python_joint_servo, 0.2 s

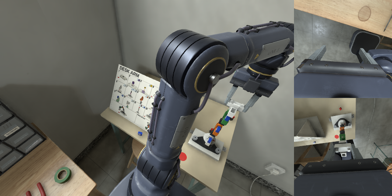R joints 95 -8 -23 84 1 97 -25, -80 -499 345, 1 21 -98, -100 7 0, 51. L joints -28 -34 -51 112 -45 85 -7, 190 470 234, 0 0 -100, 17 -99 0, 110. Torso joints 422. Base. Camera 14 -65 715, 38 -56 -74, -83 -56 0
right.servo_j([1.657, -0.143, -0.409, 1.461, 0.023, 1.693, -0.428])
right.gripper.move(0.051)
left.servo_j([-0.496, -0.602, -0.882, 1.962, -0.785, 1.488, -0.121])
left.gripper.move(0.110)
torso.move(0.422)
base.move(0.000, 0.000, 0.000)

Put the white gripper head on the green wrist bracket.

right.servo_j([1.656, -0.141, -0.410, 1.471, 0.023, 1.681, -0.428])
right.gripper.move(0.041)
left.servo_j([-0.496, -0.602, -0.880, 1.961, -0.784, 1.489, -0.120])
